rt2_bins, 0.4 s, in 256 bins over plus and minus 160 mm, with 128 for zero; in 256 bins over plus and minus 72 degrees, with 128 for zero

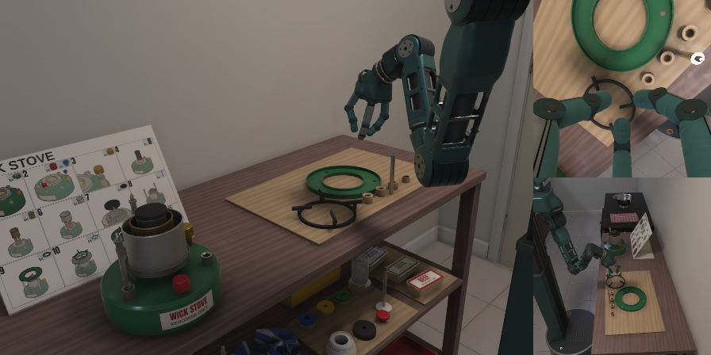R 425 -134 210, 27 3 -96, -95 -13 -27, 27, tips 0 -21 152, 19 11 153, -18 11 152. Base. Camera -282 750 557, 72 -57 -39, -64 -77 -6

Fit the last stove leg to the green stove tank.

0 108 76 116 127 147 108 208 128 128 128 128 128 128 128 128 128 128 128 128
